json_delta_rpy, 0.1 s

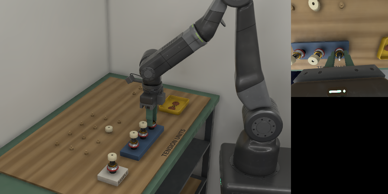R 426 -69 63, 0 0 -100, -25 -97 0, 29. Camera 285 1140 780, 12 -88 -46, -99 -14 0

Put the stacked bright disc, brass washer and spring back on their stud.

{"arm": {"grip": 0.40}}
